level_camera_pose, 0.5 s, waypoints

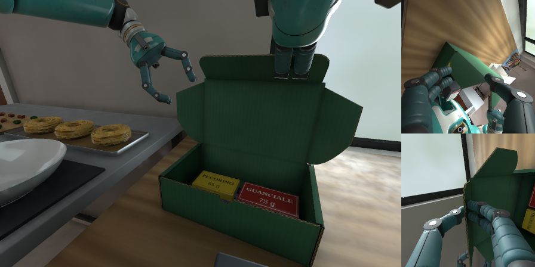R 144 -3 306, 37 51 77, -23 86 -46, 0, tips 0 -9 145, 12 6 145, -12 6 145. L -54 53 444, 64 70 -31, 77 -60 22, 60, tips 0 40 145, 12 -38 147, -12 -38 147. Base. Head 21 21. Camera 261, 0 36 93, 100 0 0
R536499327537551577477586454000t500500500i500500500m500500500 L487513361564570469577440522060t500500500i500500500m500500500 B500500500 E500500

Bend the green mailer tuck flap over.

R536510327541536584484593468000t500524486i500485493m500486493 L487513361564570469577440522061
